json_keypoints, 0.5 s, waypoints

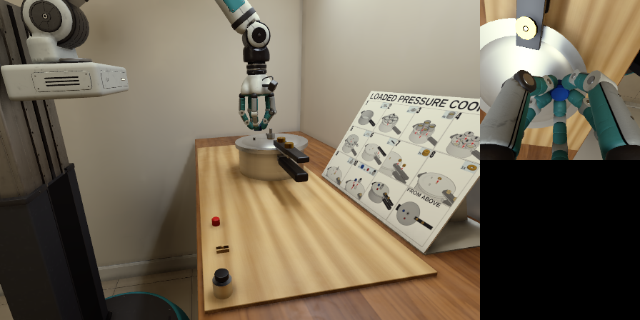R 573 -4 180, -1 -1 -100, -75 66 0, 20, tips 0 -19 147, 18 -6 146, 11 14 147, -11 14 147, -18 -6 146. Base. Camera 375 -828 328, 16 94 -30, 98 -18 -4
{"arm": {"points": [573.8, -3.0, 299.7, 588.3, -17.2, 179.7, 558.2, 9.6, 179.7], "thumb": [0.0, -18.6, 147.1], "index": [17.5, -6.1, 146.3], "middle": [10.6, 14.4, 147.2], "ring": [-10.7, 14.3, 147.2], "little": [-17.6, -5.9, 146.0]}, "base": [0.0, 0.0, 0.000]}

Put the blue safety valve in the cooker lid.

{"arm": {"points": [604.5, 57.1, 310.6, 616.7, 52.3, 190.6, 592.8, 61.5, 190.5], "thumb": [0.0, -8.4, 142.3], "index": [6.5, -1.2, 140.3], "middle": [1.6, 3.4, 140.2], "ring": [-2.2, 2.3, 139.7], "little": [-6.5, -2.2, 140.1]}}
